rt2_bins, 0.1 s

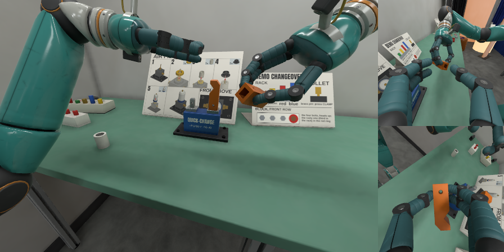R 472 64 169, -31 69 -65, 56 69 46, 22, tips 0 -20 145, 12 19 146, -12 19 146. L 431 177 240, 41 -89 -21, -91 -42 0, 35, tips 0 27 145, 12 -25 147, -12 -26 147. Base. Head 30 26. Camera 188 46 216, 78 45 -43, 50 -87 0

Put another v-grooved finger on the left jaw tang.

0 128 128 128 139 98 154 241 128 128 128 128 128 128 128 128 128 128 128 128 128 128 128 185 128 128 128 128 128 128 128 128 128 128 128 128 128 128
